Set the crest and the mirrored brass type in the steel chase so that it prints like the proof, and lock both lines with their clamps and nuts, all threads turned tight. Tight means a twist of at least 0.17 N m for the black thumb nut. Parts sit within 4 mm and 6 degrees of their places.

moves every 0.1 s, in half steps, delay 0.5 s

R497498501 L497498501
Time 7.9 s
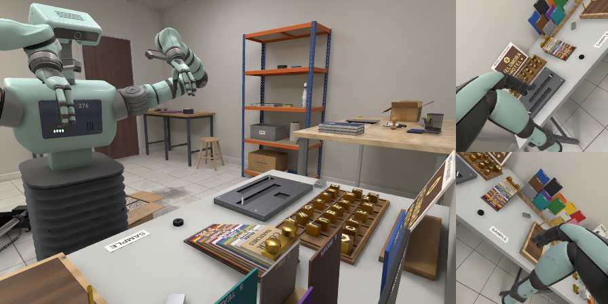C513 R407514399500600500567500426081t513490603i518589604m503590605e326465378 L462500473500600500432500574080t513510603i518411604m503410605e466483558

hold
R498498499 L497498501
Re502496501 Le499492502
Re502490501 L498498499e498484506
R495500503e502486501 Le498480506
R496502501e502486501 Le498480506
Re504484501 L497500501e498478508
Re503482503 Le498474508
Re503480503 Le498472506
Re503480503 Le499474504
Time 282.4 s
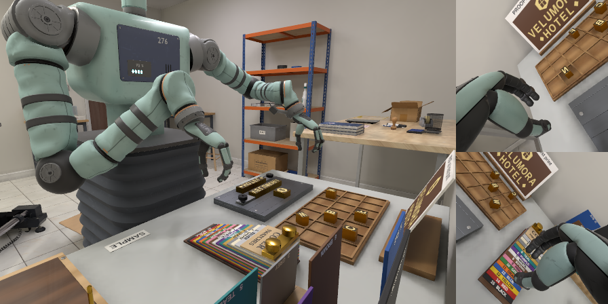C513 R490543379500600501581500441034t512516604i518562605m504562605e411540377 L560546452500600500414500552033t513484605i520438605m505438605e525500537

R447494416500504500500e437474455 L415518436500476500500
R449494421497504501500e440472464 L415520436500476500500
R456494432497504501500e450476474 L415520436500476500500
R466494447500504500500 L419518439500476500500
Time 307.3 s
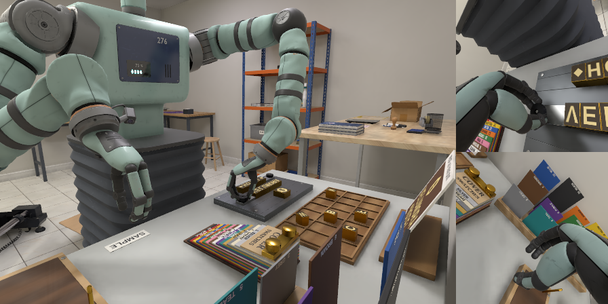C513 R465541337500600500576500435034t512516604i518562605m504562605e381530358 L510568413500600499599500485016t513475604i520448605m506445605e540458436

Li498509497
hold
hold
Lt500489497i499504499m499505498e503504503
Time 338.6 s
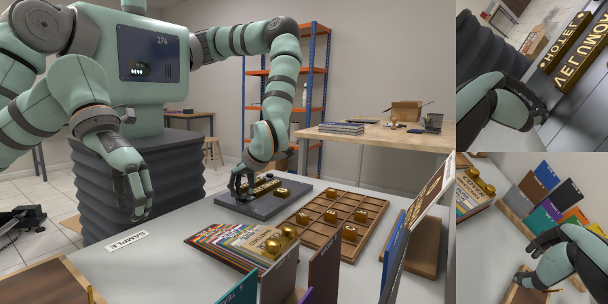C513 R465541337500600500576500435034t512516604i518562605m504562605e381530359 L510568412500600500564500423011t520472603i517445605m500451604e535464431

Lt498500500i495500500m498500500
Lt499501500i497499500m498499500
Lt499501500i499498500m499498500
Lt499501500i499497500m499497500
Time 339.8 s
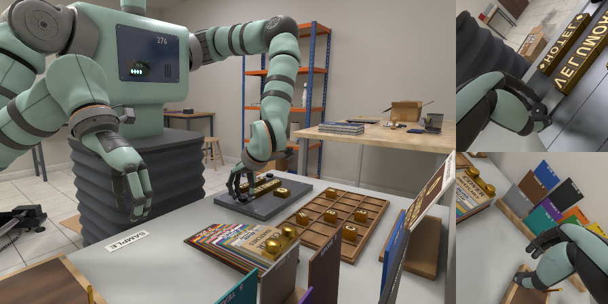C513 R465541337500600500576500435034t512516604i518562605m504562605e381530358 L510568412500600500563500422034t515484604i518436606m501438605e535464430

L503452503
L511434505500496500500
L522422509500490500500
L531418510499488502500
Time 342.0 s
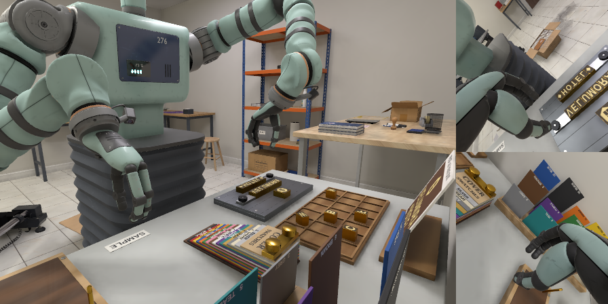C513 R465541337500600500576500435034t512516604i518562605m504562605e381530358 L524532415500600500575500434036t513485604i520436605m505437605e543437448

done
